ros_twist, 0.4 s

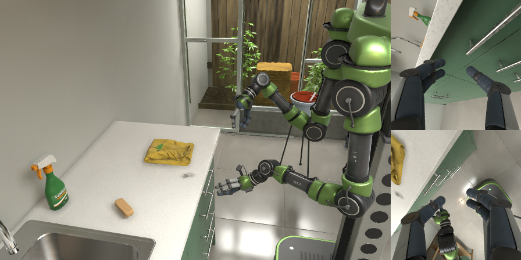R 475 -179 239, 20 24 -95, -61 -73 -31, 40, tips 0 -29 146, 12 28 147, -12 28 147. L 513 122 71, 89 39 -23, 0 -50 -87, 40, tips 0 29 146, 12 -28 146, -12 -28 147. Base. Camera 331 1169 994, 22 -84 -50, -97 -23 -5

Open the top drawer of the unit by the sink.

right_twist: {linear: {x: 0.000, y: 0.000, z: 0.000}, angular: {x: 0.00, y: 0.00, z: 0.00}}
right_gripper: {position: 0.040}
right_thumb: {thumb_x: 0.000, thumb_y: 0.000, thumb_z: 0.000}
right_index: {index_x: 0.000, index_y: 0.000, index_z: 0.000}
right_middle: {middle_x: 0.000, middle_y: 0.000, middle_z: 0.000}
left_twist: {linear: {x: 0.009, y: -0.054, z: -0.022}, angular: {x: 0.48, y: -0.10, z: -0.43}}
left_gripper: {position: 0.040}
left_thumb: {thumb_x: 0.000, thumb_y: 0.000, thumb_z: 0.000}
left_index: {index_x: 0.000, index_y: 0.000, index_z: 0.000}
left_middle: {middle_x: 0.000, middle_y: 0.000, middle_z: 0.000}
cmd_vel: {linear: {x: 0.000, y: 0.000}, angular: {z: 0.000}}
